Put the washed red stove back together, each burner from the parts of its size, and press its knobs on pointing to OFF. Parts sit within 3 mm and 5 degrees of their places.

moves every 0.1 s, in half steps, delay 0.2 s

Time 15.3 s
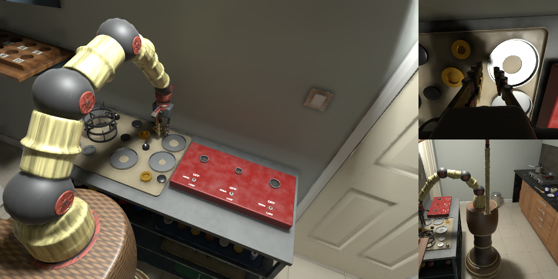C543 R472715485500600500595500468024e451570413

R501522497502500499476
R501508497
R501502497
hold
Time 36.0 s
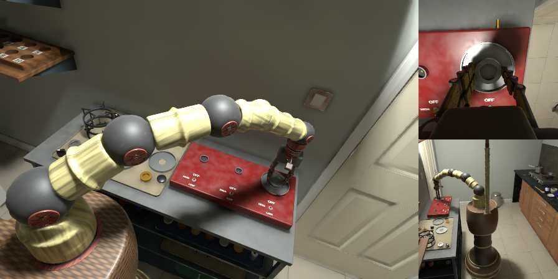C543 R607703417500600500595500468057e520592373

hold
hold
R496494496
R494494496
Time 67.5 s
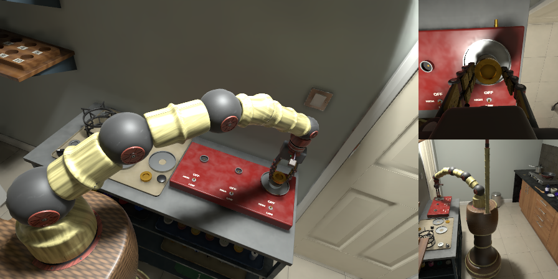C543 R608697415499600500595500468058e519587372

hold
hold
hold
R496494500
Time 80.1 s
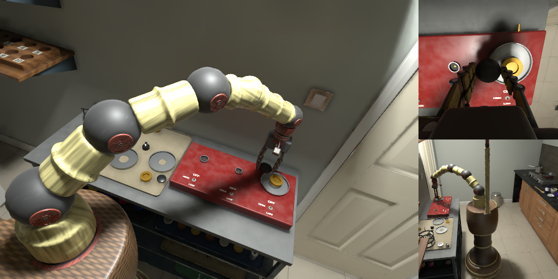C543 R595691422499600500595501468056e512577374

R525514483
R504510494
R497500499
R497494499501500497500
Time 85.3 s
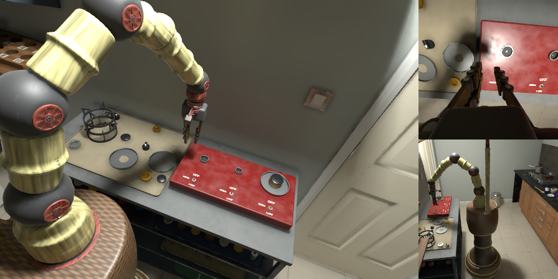C543 R505678442501600500598499481026e461539376

R385492529501496502500
R384492527501494502500
R384490527501494502500
R385492529501494502500
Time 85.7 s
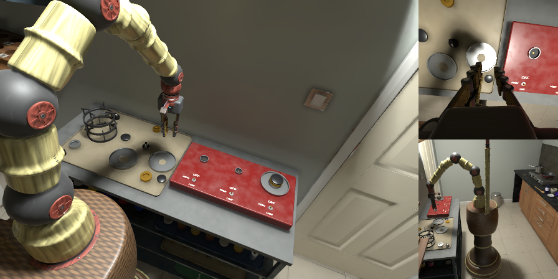C543 R481677448501600500599499484026e450537377

R386492531501494502500
R385492529
R387492528501496502500
R387492528499494503500
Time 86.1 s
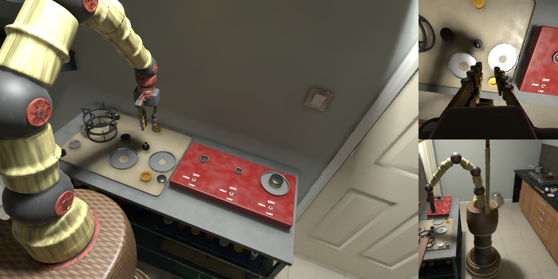C543 R460676453501600500599499488026e440535378

R387492528499494503500
R386492531502494504500
R386492531
R387492528501496502500
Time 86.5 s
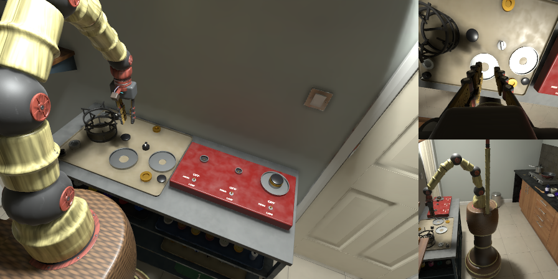C543 R437675459501600499600499491026e430536381

R387494528501496502500
R387496528
R391498528
R399502526499498503500
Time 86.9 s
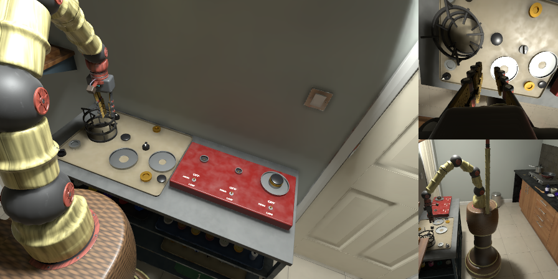C543 R410675466501600500600499494026e420537384

R422508519
R453516513
R478512505
hold
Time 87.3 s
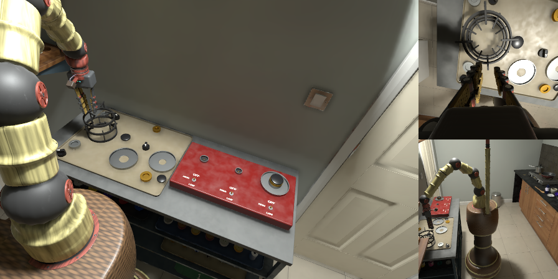C543 R392676471501600499600499495026e411542390

R499498498
hold
hold
hold
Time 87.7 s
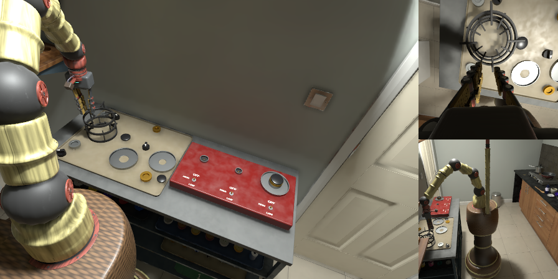C543 R390678471500600499600500495026e410543391

R504496498
R507496496
hold
hold
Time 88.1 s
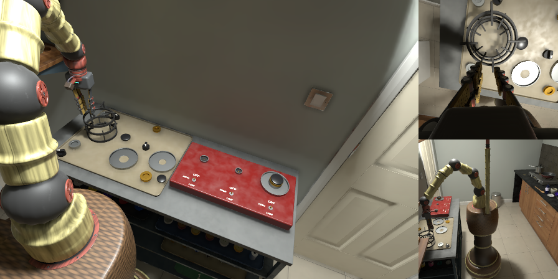C543 R390678471500600499600500495026e410543391

hold
R511508499
R519522502
R518536500
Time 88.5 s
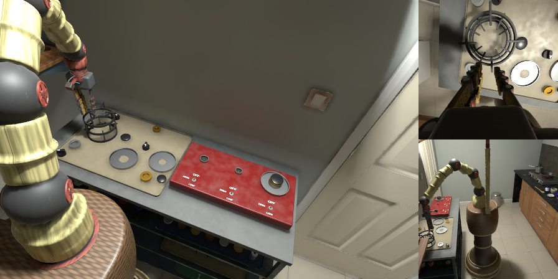C543 R390678471500600499600500495026e410543391

R509542500503502501500
R504534498
R501522497500500500473
R501510497500500500500
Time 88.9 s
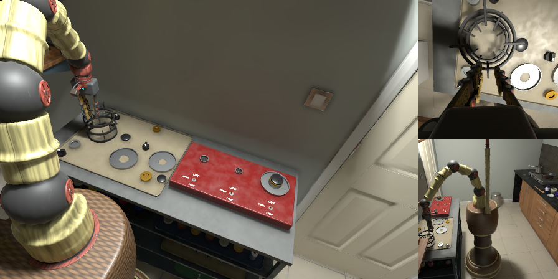C543 R393686472500600500600500494026e411546394

hold
hold
R503496496
hold
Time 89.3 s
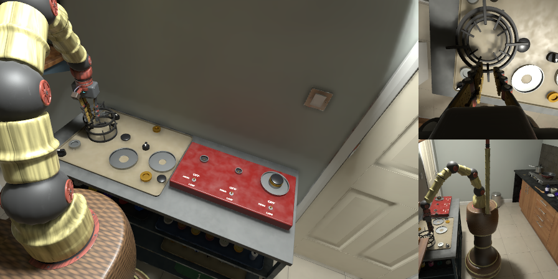C543 R393689472500600500600500494020e410548396

hold
hold
hold
R503478496
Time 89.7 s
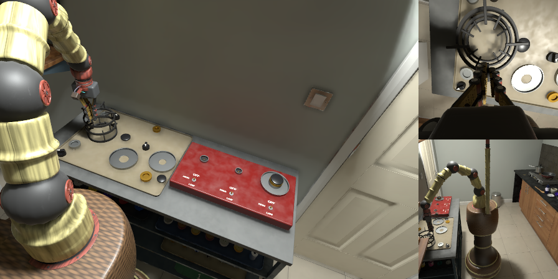C543 R393689472500600500600500494004e410548396

R511462495
R538456487
R574464474
R599476466502498499500
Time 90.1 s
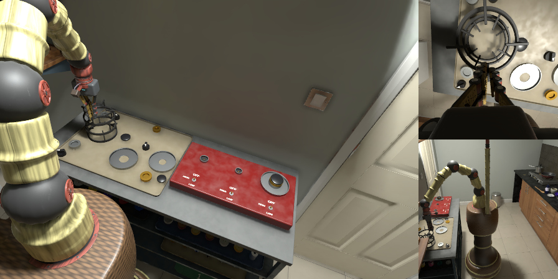C543 R394685472500600499600500494004e411546394

R610484465502496499500
R612494464
R612494464499494498500
R612494464501492497500
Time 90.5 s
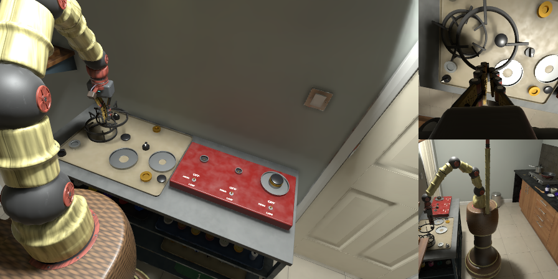C543 R414682465499600500600501496004e420541388

R612494464501492497500
R613494463501492497500
R613494461499492498500
R613494463501490497500
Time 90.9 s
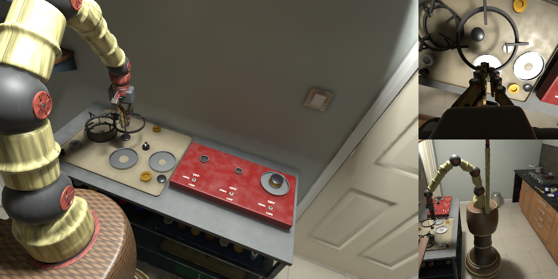C543 R436681458499600500600501501004e430538384

R612494464501490497500
R613494463501490497500
R613492463501492497500
R613494463501492497500
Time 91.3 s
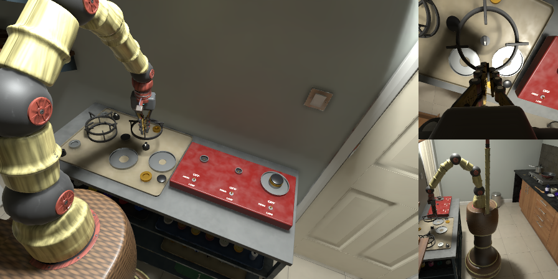C543 R456681452499600500600501507004e439537380

R612494464501490497500
R613494466501490497500
R613492466502490499500
R613494463502492499500
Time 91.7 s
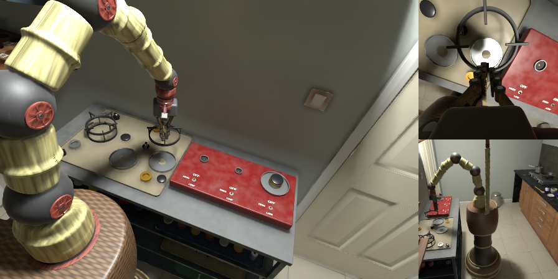C543 R479681445499600500599501513004e449537377

R613494461501492497500
R612494464501490497500
R612494464499490498500
R612494464499490498500
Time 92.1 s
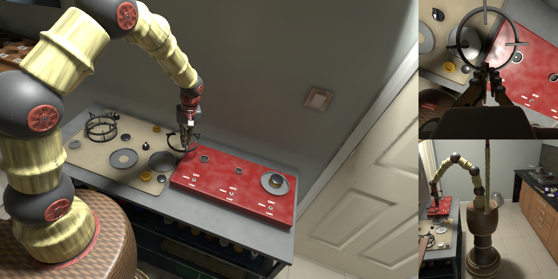C543 R505680437499600500598501520004e459538374

R610494465501492497500
R610494465501492497500
R609494463501490497500
R610492465501490497500
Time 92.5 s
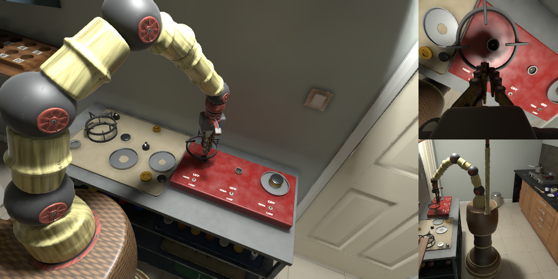C543 R527680430499600500596501527004e471542373

R607492464501490497500
R608492466501492497500
R607494464501492497500
R607494464501492497500
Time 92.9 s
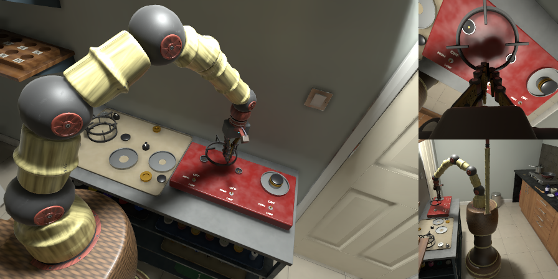C543 R550680422499600499594501533004e482547371

R608494466501490497500
R608492466502492499500
R607494464502492499500
R606496462501494497500
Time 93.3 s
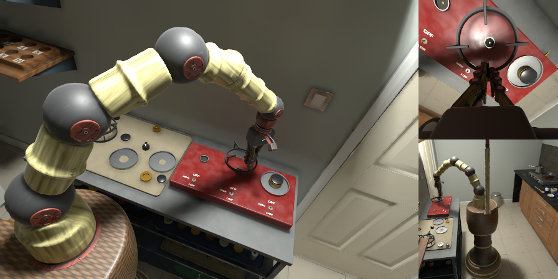C543 R573680415499600499592501539004e495554369

R605500463501494497500
R605506465
R602516467
R588532469501498497500
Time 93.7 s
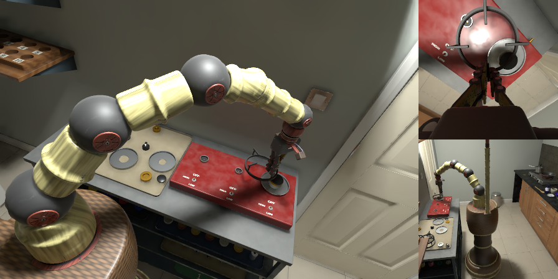C543 R595680408499600499590501544004e508565367

R569542477
R538542486
R512532496
R497514499
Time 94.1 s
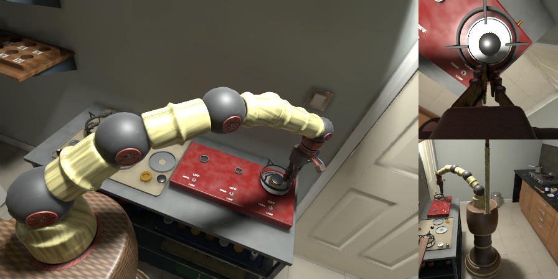C543 R613688403499600499589501545004e520582365

hold
hold
hold
R497496499
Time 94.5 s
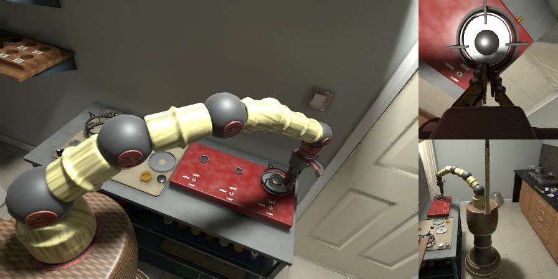C543 R614692403500600499589500545004e521585365

R497494499503500501500
R496500500
R494510501
R492518502
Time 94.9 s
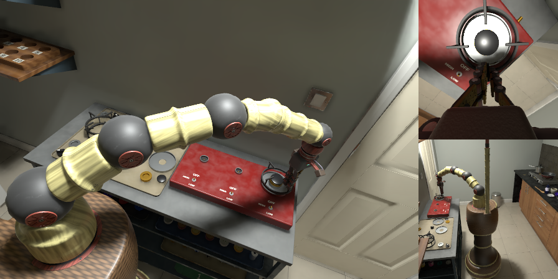C543 R614692403500600500589500545004e521586365

R494516501
R495512498
R496508497
R496506497
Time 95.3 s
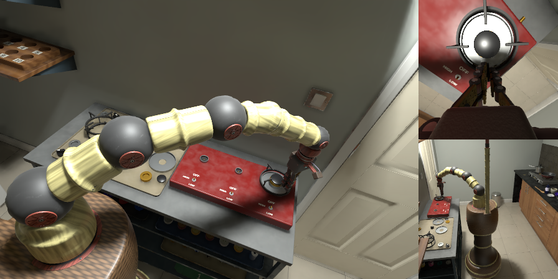C543 R613697403500600500589500545004e522587366

R497506499
R497504499
hold
R496498497
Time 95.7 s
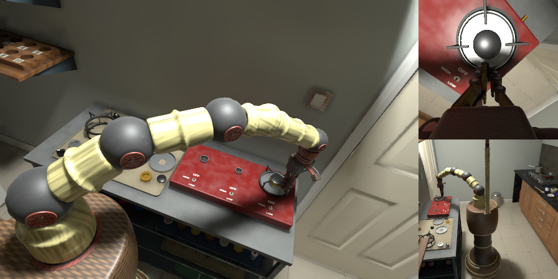C543 R613699403500600500589500545004e522589366

hold
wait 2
R494498496499500498514
hold
hold
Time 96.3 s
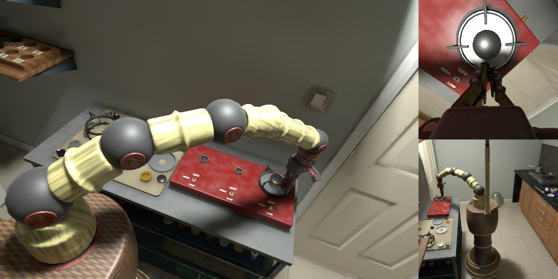C543 R613699403499600500590500544004e523590366

hold
hold
hold
R497492499
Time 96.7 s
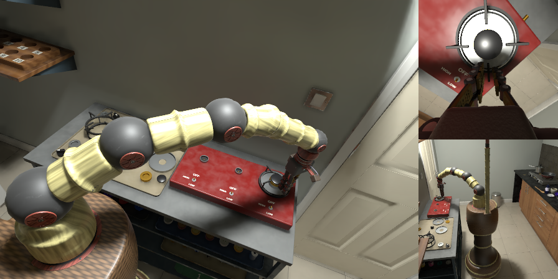C543 R613700403500600500590500544020e522589366

R497476499
R494458501500500500506
R471444510
R441444521
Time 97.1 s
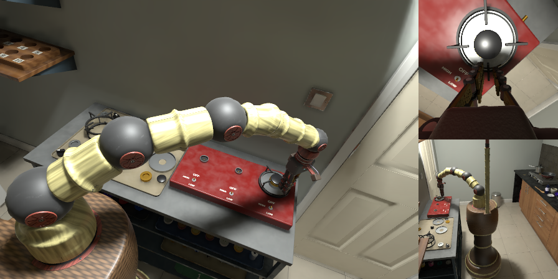C543 R613698403500600500590500544020e522589366

R412462535500498500500
R396484543500496500500
R390502544500494500500
R392506543501494502500
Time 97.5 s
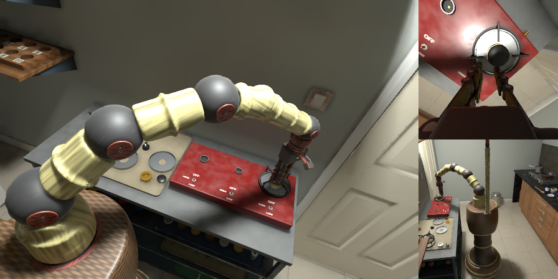C543 R600689408501600500589499545026e515576367

R392506543501492502500
R391506546499492503500
R391506546499492503500
R390506544501492502500
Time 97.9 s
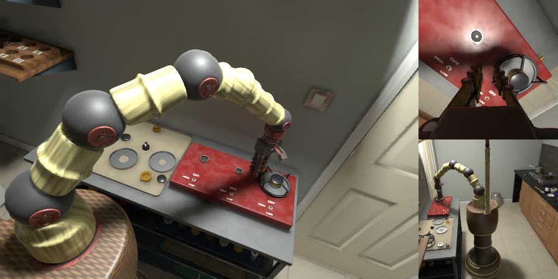C543 R579691417501600500587499550026e503565371

R390506544500492500500
R390506544500492500500
R391506546501492502500
R393506545501492502500
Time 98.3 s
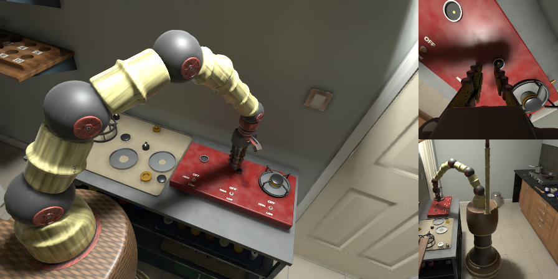C543 R556693427501600500584499554026e492558376

R392506543501492502500
R390506544501492502500
R390506544501492502500
R390506544501492502500
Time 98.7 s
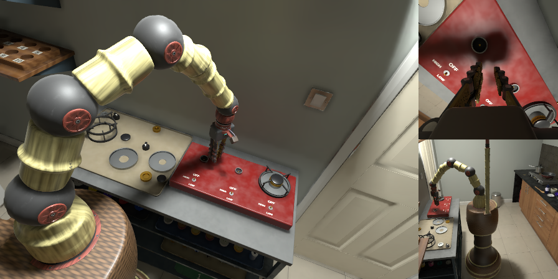C543 R535695436501600500581499559026e482554381

R390510544501492502500
R393512545501492502500
R393520545501494502500
R396526543501494502500
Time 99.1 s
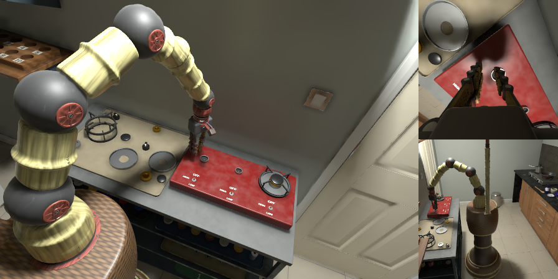C543 R513697446501600500577500563026e471552386

R409540537
R429548527
R459546516
R483536506
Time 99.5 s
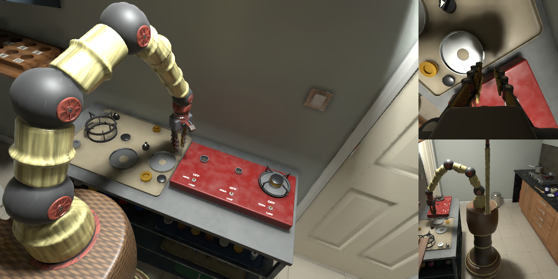C543 R493704454500600500575500566026e462554393

R497520499
hold
hold
hold
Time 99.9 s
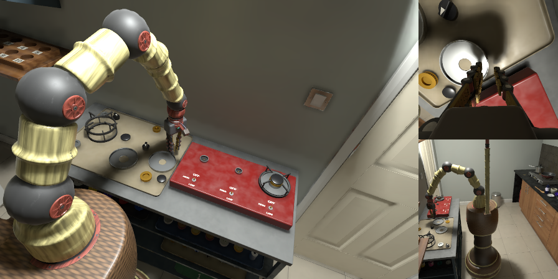C543 R489711456500600500575500566026e461559397

R497510499
R494524501
R493538499
R497540499
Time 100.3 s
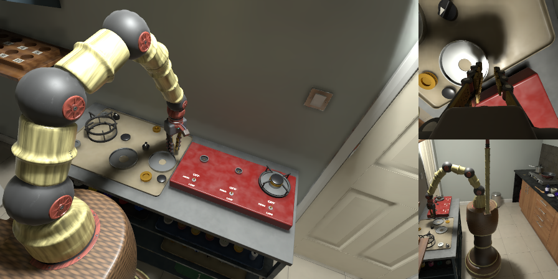C543 R489713456500600500575500566026e461559397

R498534496
R500522496500500500474
R499508498
R499504498
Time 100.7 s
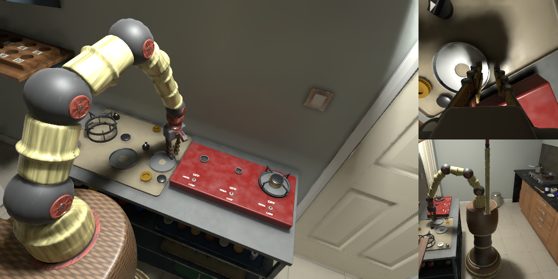C543 R488720456500600500575500566026e462565401

hold
hold
hold
R501496497
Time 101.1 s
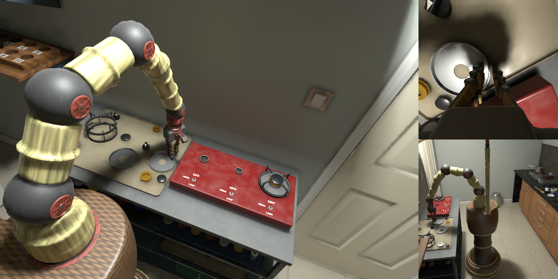C543 R488722456500600500575500566013e462566402

hold
hold
hold
hold
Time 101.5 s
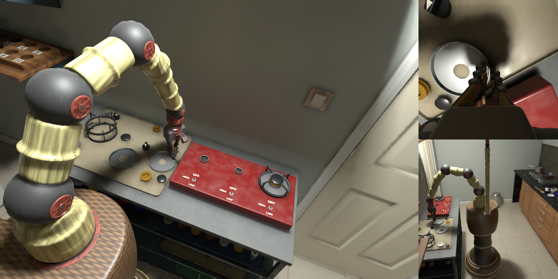C543 R488722456500600500575500566006e463566402

R499496498
hold
R497496499
hold
hold
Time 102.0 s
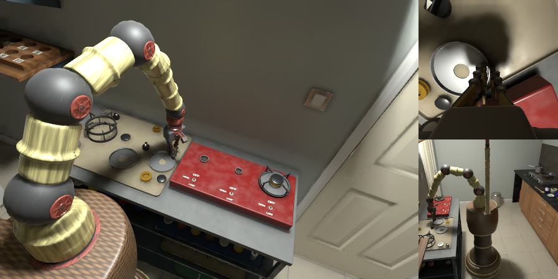C543 R488722456500600500575500566005e462566402

hold
R501476497
R501454497
R501422497
R507406492500500500500
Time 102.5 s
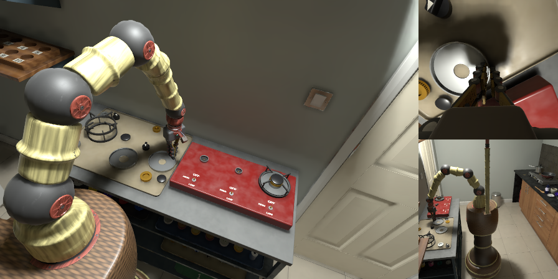C543 R488721456500600500575500566005e462565401

R536404486500504500500
R564418477498512501500
R591446467498522501500
R605474463498530501500
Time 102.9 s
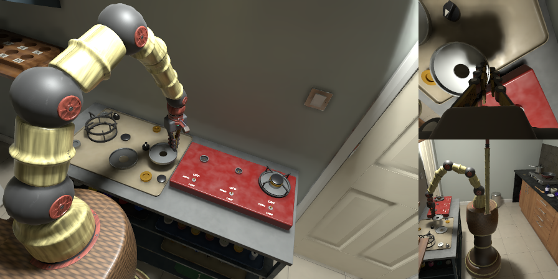C543 R491704455501600501576499565005e460554394

R606490462500536500500
R603492464500540500500
R600492463499540498500
R597492462499540498500
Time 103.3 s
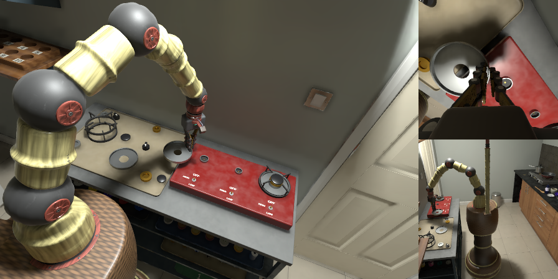C543 R510698448499600500587500550005e469552388

R598492464499540498500
R598490464500540500500
R598492464500540500500
R598492464499540498500
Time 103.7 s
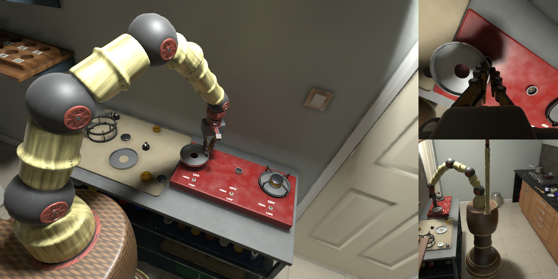C543 R531697441500600500597500523005e479555384

R596492465499540498500
R596492465499538498500
R600492463502538499500
R602496462502534499500
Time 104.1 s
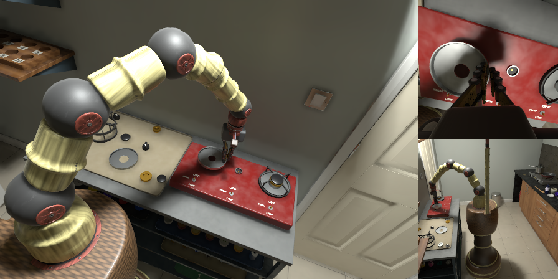C543 R552696434499600500600501494005e490560381

R598500464501526497500
R587506468499516498500
R556514478
R528518488
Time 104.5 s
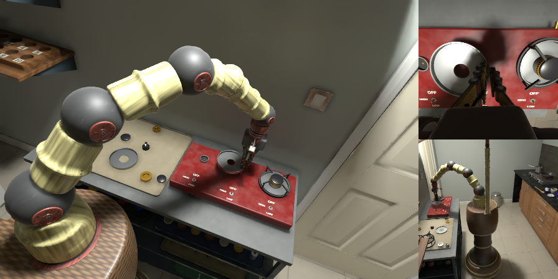C543 R573696427499600500596501471005e501567377

R507512496
hold
hold
hold
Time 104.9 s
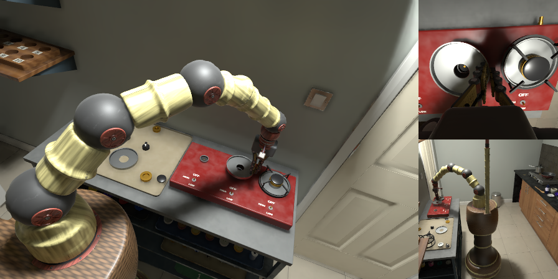C543 R582700424500600500595500468005e506573376

hold
hold
R496496500
hold
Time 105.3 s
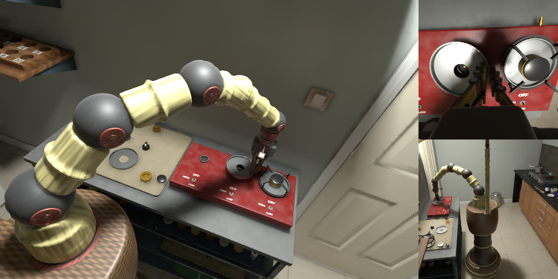C543 R581700424500600500595500468005e506573377

hold
hold
R495506498
R495518498
